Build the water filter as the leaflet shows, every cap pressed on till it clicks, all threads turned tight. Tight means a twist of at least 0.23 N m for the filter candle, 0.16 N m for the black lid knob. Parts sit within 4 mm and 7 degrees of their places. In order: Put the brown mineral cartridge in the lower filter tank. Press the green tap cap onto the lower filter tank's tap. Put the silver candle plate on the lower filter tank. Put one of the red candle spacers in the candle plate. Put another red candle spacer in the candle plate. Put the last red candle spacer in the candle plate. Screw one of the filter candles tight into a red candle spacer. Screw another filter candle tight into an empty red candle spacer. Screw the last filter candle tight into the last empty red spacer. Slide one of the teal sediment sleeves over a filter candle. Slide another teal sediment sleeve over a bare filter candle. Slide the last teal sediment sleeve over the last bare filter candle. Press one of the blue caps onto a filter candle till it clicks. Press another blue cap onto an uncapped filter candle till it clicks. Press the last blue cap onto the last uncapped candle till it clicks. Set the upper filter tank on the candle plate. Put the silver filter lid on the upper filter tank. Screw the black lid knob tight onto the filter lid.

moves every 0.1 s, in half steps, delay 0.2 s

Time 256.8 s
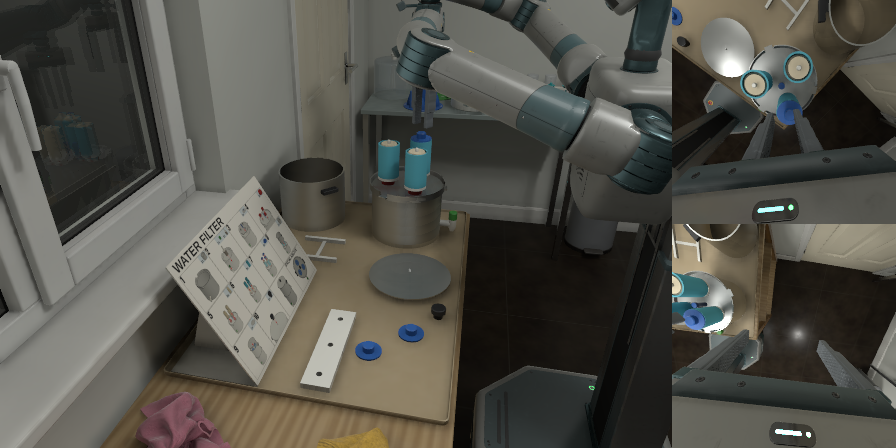C529 R567601663500600500526500596128e647558679 L555617597500600500446499584036e542556514

L480536365
L480550365
L480558365e459530380
L481562366
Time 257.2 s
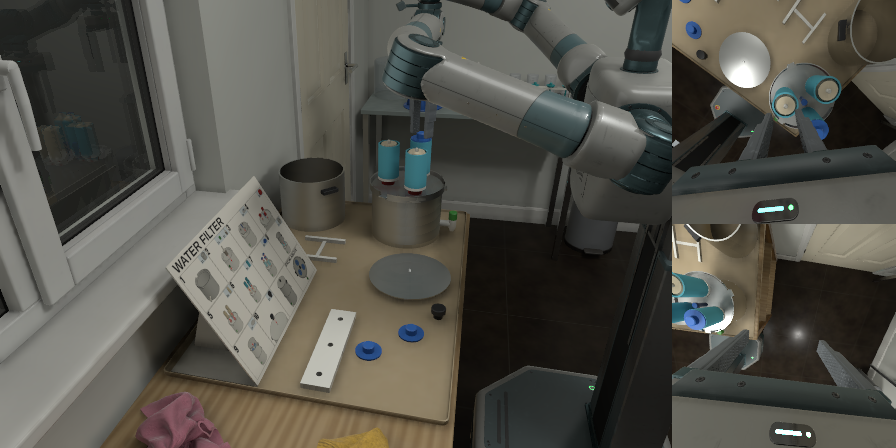C529 R567601663500600500526500596128e647558679 L551619577500600501446499584042e534556496

L482566368
L483568369
L482568371
L480566369
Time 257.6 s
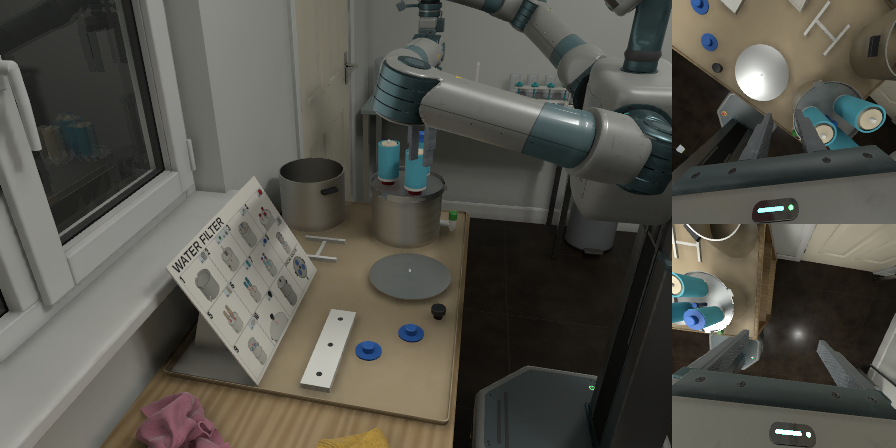C529 R567601663500600500526500596128e647559679 L548630555500600501446499584042e528561474

L479566370
L480566372e504546374
L482568371e512546375
L482568371e521544376
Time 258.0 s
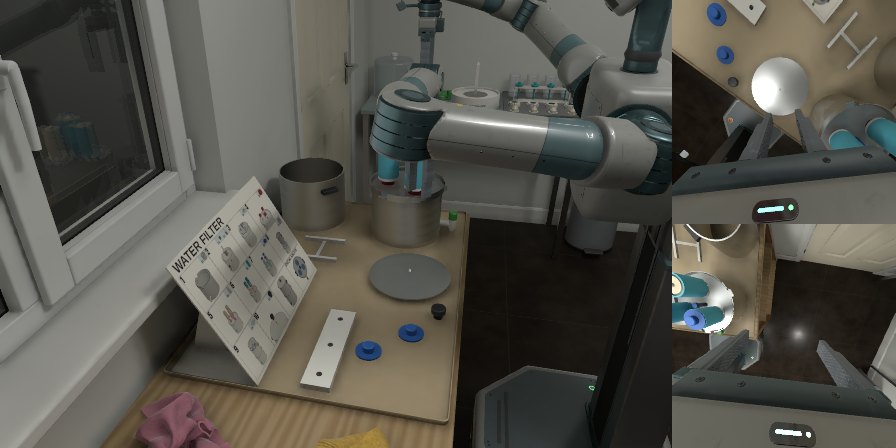C529 R567601663500600500526500596128e647559679 L544641534500600501445499584042e525569453

L482568371
L480566372
L482568371
L480570372
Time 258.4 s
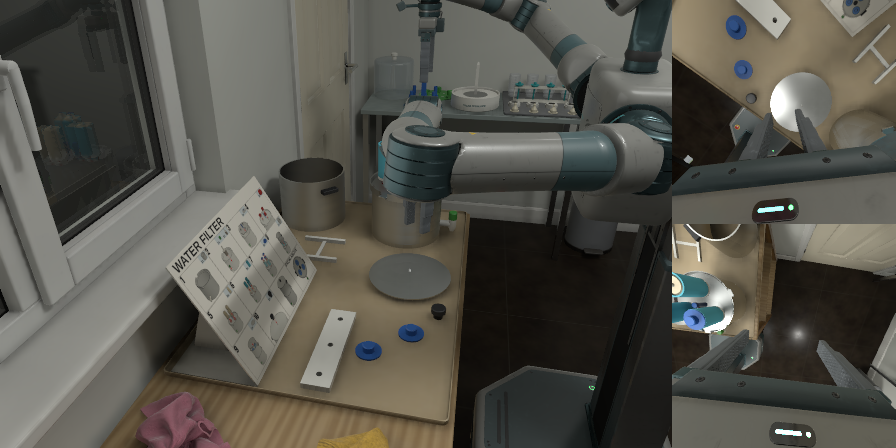C529 R567601663500600500526500596128e647559679 L541653513500600501445499584042e528577431

L482576375e557546386
L483582382
L484590397
L487598414
